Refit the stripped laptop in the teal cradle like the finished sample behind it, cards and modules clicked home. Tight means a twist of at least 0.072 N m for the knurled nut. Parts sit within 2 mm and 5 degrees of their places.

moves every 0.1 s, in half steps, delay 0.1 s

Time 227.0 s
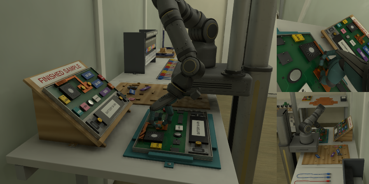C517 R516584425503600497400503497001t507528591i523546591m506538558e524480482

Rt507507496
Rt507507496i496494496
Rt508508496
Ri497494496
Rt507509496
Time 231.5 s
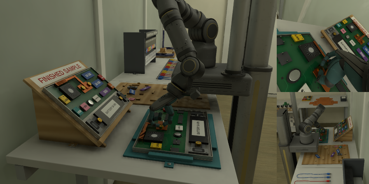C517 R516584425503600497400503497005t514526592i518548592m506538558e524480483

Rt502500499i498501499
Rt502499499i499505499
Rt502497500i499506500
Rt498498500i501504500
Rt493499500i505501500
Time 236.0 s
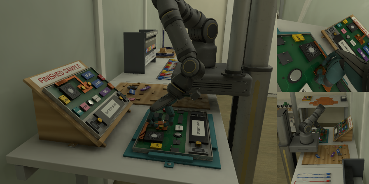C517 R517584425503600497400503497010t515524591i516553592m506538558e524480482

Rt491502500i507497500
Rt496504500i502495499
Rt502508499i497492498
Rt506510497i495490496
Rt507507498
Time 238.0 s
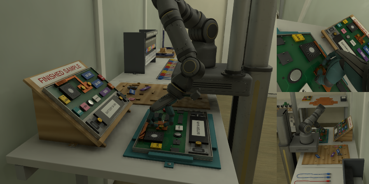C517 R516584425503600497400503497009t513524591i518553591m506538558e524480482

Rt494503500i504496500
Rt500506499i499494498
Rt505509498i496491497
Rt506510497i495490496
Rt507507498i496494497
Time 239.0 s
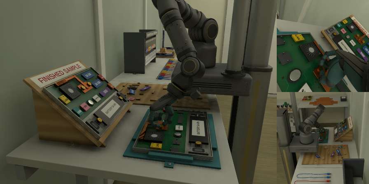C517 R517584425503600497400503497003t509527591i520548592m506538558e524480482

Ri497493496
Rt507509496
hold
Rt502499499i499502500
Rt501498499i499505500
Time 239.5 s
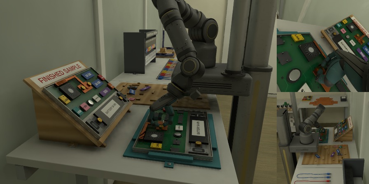C517 R516584425503600497400503498005t516526591i516548592m506538558e524480483

Rt500497500
Rt496498500i503503500
Rt492500500i507500500
Rt489502500i509497500
hold
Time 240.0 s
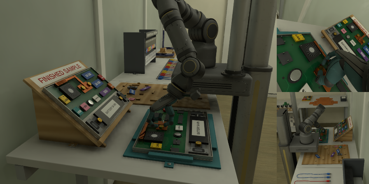C517 R517584425503600497400503497009t511524591i520553592m506538558e524480482

Rt497504500i501495499
Rt504508498i497492497
Rt507510497i495490496
Rt507507498
Ri496494497
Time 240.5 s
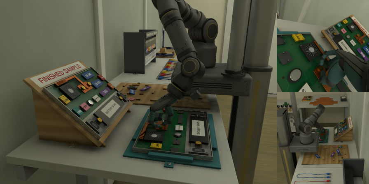C517 R517584425503600497400503497001t507528591i523546591m506538558e524480482

Rt507507497
Rt507507496i495494496
Rt508507496
hold
Rt507509495i498493496
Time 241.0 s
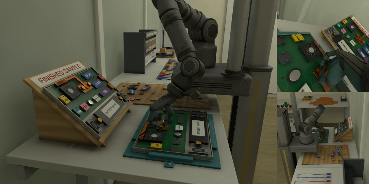C517 R516584425503600497400503497004t511526592i519548592m506538558e524480482

Ri498493496
Rt505509496
Rt502500499i498502499
Rt502498499i499504500
Ri499505500
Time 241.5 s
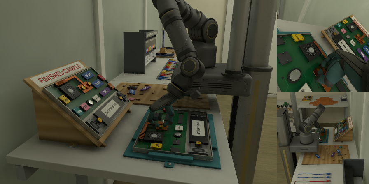C517 R517584425503600497400503497005t515526591i515549591m506538558e524480482

Rt499498500i502504500
Rt494499500i506501500
Rt491501500i509498500
Rt490502500i507497500
Rt495503500i503496500
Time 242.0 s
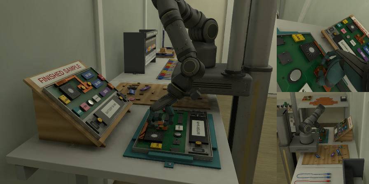C517 R517584425503600497400503497008t509524591i522552591m506538558e524480482

Rt501506499i498493498
Rt506510498i495490497
Rt507508498i495492496
Rt507507498i496494497
hold
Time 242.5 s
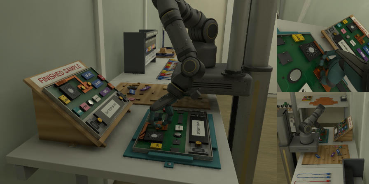C517 R517584425503600497400503497002t507528591i521547591m506538558e524480482

Rt507507497
Rt507507496
Rt507508496i497494496
hold
Rt507509496i497493496
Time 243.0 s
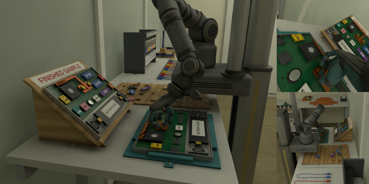C517 R516584425503600497400503497004t511527591i519548592m506538558e524480482

hold
Rt504500499i498501499
Rt503499499i499503499
Rt502498499i499505500
Rt500498499i500504500
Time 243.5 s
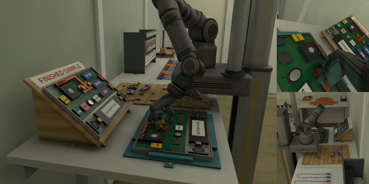C517 R517584425503600497400503497006t515525591i515550591m506538558e524480482

Rt496498500i504502500
Rt492500500i508499500
Rt490501500i509497500
Rt493503500i505496500
Rt498505500i500494499
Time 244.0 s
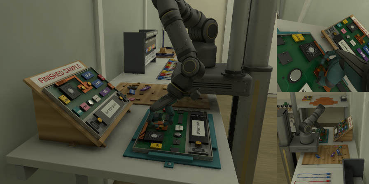C517 R516584425503600497400503497008t507524590i524551592m506538558e524480482

Rt504509498i496491497
Rt507510497i495490496
Rt507507498i496494497
hold
Rt507506497
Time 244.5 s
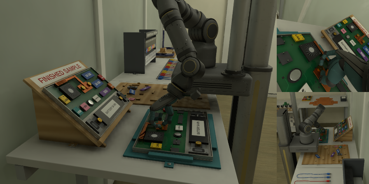C517 R517584425503600497400503497001t507528591i522546591m506538558e524480482

Rt507507496i496494496
Rt508507496
Rt508508496
Ri497493496
Rt507509496
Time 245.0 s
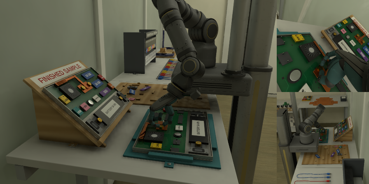C517 R516584425503600497400503497004t511526591i519548592m506538558e524480482

hold
Rt502500499i500501499
Rt501498499i499505499
hold
Rt497498500i502504500
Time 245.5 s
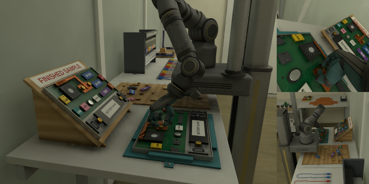C517 R516584425503600497400503497007t516525591i515551591m506538558e524480482

Rt493499500i506500500
Rt490501500i509497500
Rt491502500i507497500
Rt497504500i503495500
Rt503507499i498492498
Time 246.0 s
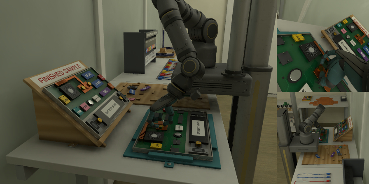C517 R516584425503600497400503497007t505525591i524551591m506538558e524480482

Rt506510497i495490496
Rt507507498
Ri496494497
Rt507507497
Rt507507497i495494496
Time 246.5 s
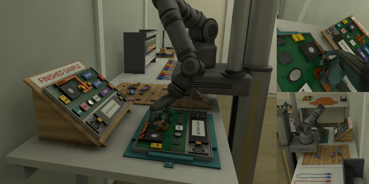C517 R517584425503600497400503497002t508528591i523547591m506538558e524480482

Rt507507496
Rt507508496
Rt507509495i497493495
hold
Ri499493496
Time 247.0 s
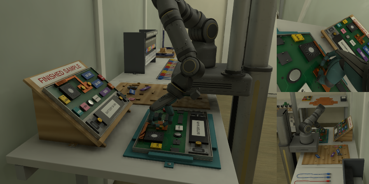C517 R516584425503600497400503497005t514526591i516548592m506538558e524480482

Rt501500500i499501500
Rt502499499i500503499
Rt502497499i500505499
Rt499497500i501504500
Rt494499500i504502500
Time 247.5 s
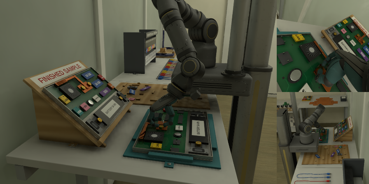C517 R516584425503600497400503497008t516524590i515552591m506538558e524480482

Rt490501500i508499500
Rt490502500i508497500
Rt494503500i504496500
Rt500506499i499493499
Rt505509498i496491497
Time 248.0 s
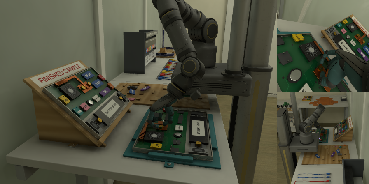C517 R516584425503600497400503497005t505526590i524550591m506538558e524480482

Rt506509497i495491496
Rt507506498i496494497
hold
Rt508507497
hold
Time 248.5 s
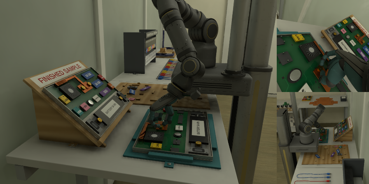C517 R516584425503600497400503497003t509527591i521547591m506538558e524480482

Rt507508496i497493496
Rt507508496
Ri497493496
Rt506509496
hold
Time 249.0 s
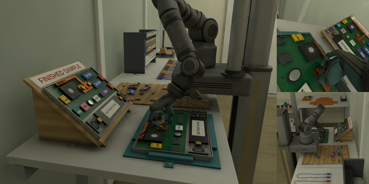C517 R516584425503600497400503497005t512526592i517548592m506538558e524480482

Rt503499499i498503500
Rt503498499i498505500
Rt502497499i499505500
Rt497498500i503503500
Rt492500500i507500500
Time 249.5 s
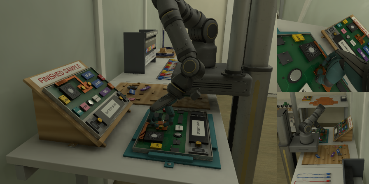C517 R516584425503600497400503497009t516524590i515553592m506538558e524480482

Rt490502500i510497500
Ri506496500
Rt498504500i501495499
Rt503508498i496492497
Rt506510497i495490496
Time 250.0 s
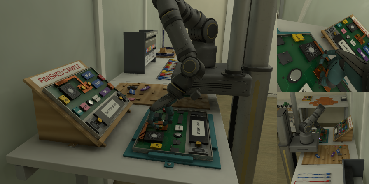C517 R516584425503600497400503497004t506527591i523548591m506538558e524480482

Rt507507498i496493497
hold
Rt507507497
Ri496494496
Rt507508496
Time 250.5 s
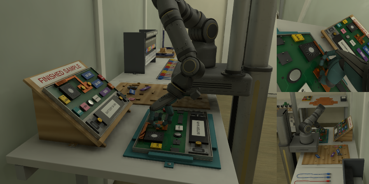C517 R516584425503600497400503497003t509527592i521547592m506538558e524480482

Rt507508496i496494496
hold
Rt507509496
Rt506509495
Rt503500499i499501500
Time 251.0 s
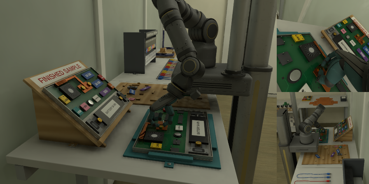C517 R516584425503600497400503497005t513526592i516549592m506538558e524480482

Rt502498499i499504500
R500502500t502498499i499505500
Rt499498500i502504500
Rt494499500i506501500
Rt490501500i509498500
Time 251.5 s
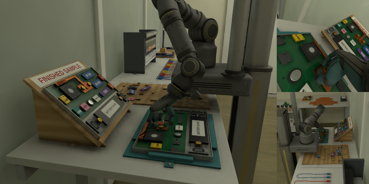C517 R516584425503600497400503497009t515524591i516553592m506538558e524480482

Rt490502500i507497500
Rt495503500i503495499
Rt501507499i498493498
Rt506510497i495491496
Rt507508498i495492497
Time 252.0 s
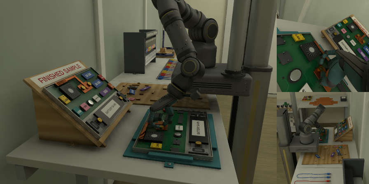C517 R517584425503600497400503497002t506528590i523547591m506538558e524480482

Rt507506498
hold
Rt507507497i497494496
Rt508507496
Rt508508496i497494496
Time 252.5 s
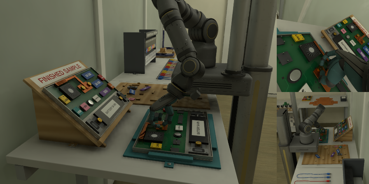C517 R516584425503600497400503497003t509527592i520547592m506538558e524480482

Rt508508496
Ri497493496
Rt506509495
Rt503500499i498500499
Rt502499499i500503499
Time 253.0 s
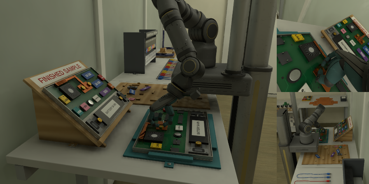C517 R516584425503600497400503497005t515526591i515549592m506538558e524480482

Rt501498499i499505499
Rt500498500i500505500
Rt495499500i504502500
Rt491500500i508499500
Rt490501500i509497500
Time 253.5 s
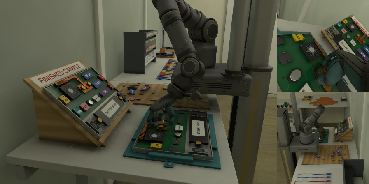C517 R516584425503600497400503497009t513524591i517553591m506538558e524480482

Rt493502500i505496500
Rt499505499i500494499
Rt504509498i496491497
Rt507510497i495490496
Rt507507498i496493497
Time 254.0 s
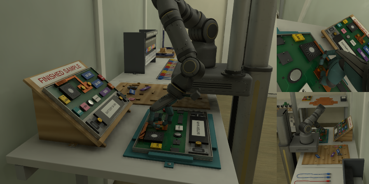C517 R517584425503600497400503497002t506528590i523546591m506538558e524480482

hold
Rt507507497i495494496
Rt507507497
Rt508508496
Ri497493496
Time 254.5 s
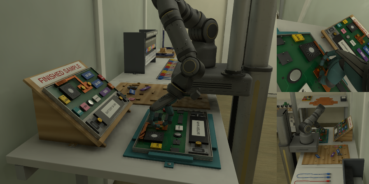C517 R516584425503600497400503497004t510526592i520548592m506538558e524480482

Rt506509495
Rt505509495
Rt505509496
Rt502499499i499502499
Rt503498499i499505499
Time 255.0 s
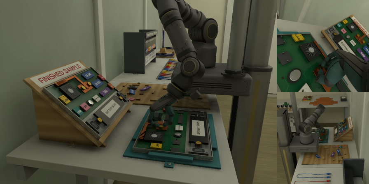C517 R516584425503600497400503497005t514526591i516548592m506538558e524480482

Rt502497500
Rt498498500i502504500
Rt493500500i506500500
Rt490501500i509498500
Rt490502500i507497500
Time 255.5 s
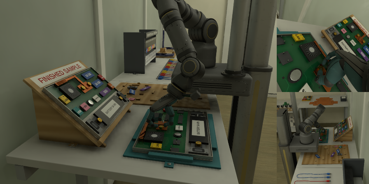C517 R516584425503600497400503497009t512524591i519553591m506538558e524480482

Rt496504500i502495500
Rt502507499i497492498
Rt507510498i495490497
Rt507507498
Ri496494497
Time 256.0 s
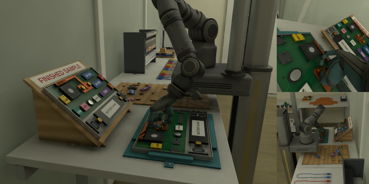C517 R516584425503600497400503497001t506528591i523546591m506538558e524480482

Rt507507497
Rt508507497i496494496
Rt509507496i496494496
hold
Rt509508495
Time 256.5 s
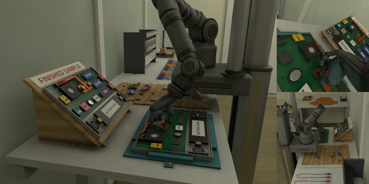C517 R516584425503600497400503497004t508527592i519548592m506538558e524480482

Ri498493496
Rt509509495
Rt506509496
Rt505504498i500497498
Rt505499499i500503499
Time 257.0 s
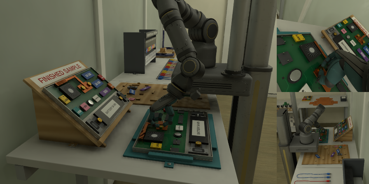C517 R516584425503600497400503497005t511526591i515548592m506538558e524480482

Rt505497499i499505499
hold
hold
Rt499500500i500501500
hold
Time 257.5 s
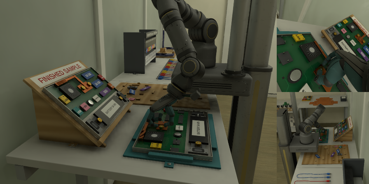C517 R516584425503600497400503497010t515523590i515553591m506538558e524480482

Rt499500500
Ri500502500m500499503
Rt499500501m500499504
hold
R500500502500494500500t499500500
R500500502500488500500
R500500502500478502500
